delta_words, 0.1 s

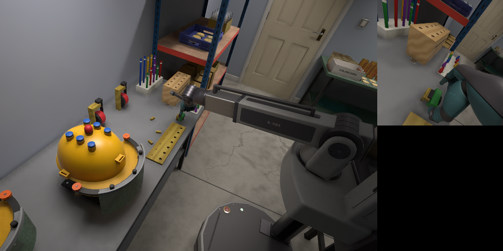R 98 719 945, -16 99 2, 35 4 93, 35, tips 15 10 122, 15 84 123, 7 36 87, -8 32 78, -18 33 70. Base. Camera 782, 12 65 75, 98 -18 0

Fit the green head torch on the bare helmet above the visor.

R right 1 down 14 away 1 close 1t500500500i500500500m500500500r500500500l500500500 B500500500
